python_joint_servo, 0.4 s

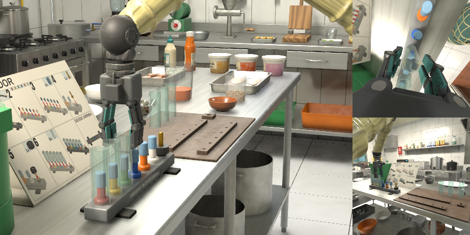R joints 127 4 39 79 -37 -62 -24, 838 47 1025, -1 0 -100, -92 39 1, 52. Torso joints 624. Base. Camera 803 1325 1388, -6 -97 -24, -100 7 -1
arm.servo_j([2.210, 0.069, 0.678, 1.378, -0.650, -1.081, -0.416])
arm.gripper.move(0.052)
torso.move(0.624)
base.move(0.000, 0.000, 0.000)

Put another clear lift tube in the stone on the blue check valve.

arm.servo_j([2.265, 0.129, 0.679, 1.411, -0.647, -1.121, -0.446])
arm.gripper.move(0.055)
